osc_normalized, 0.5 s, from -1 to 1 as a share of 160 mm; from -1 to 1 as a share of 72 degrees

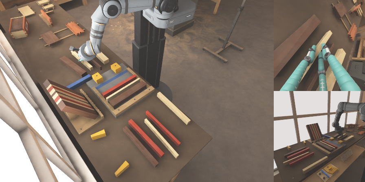R -103 -555 35, -69 -17 -70, -68 -16 71, 25. Base. Camera 916 -710 863, -54 32 -78, 51 86 0

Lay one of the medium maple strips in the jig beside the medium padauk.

[0.004, 0.003, 0.179, 0.000, 0.001, 0.003, 0.66, 0.000, 0.000, 0.000]
